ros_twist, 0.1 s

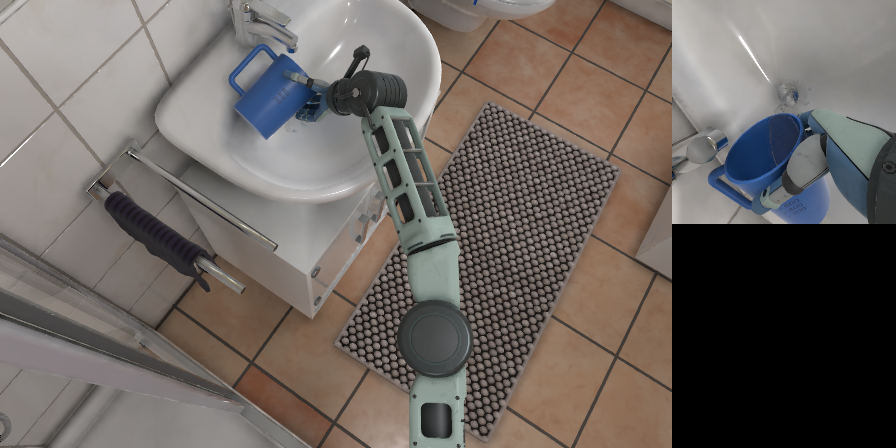R 980 -742 852, 97 21 -8, -4 -20 -98, 81, tips 13 -12 102, 18 94 101, 4 93 104, -10 91 102, -23 89 84. Camera 561 -256 1746, 19 -31 -93, -83 -56 2

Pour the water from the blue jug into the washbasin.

twist: {linear: {x: 0.000, y: 0.000, z: -0.007}, angular: {x: 0.00, y: 0.00, z: 0.00}}
gripper: {position: 0.078}
thumb: {thumb_x: 0.000, thumb_y: 0.000, thumb_z: 0.000}
index: {index_x: 0.000, index_y: 0.000, index_z: 0.000}
middle: {middle_x: 0.000, middle_y: 0.000, middle_z: 0.000}
ring: {ring_x: 0.000, ring_y: 0.000, ring_z: 0.000}
little: {little_x: 0.000, little_y: 0.000, little_z: 0.000}
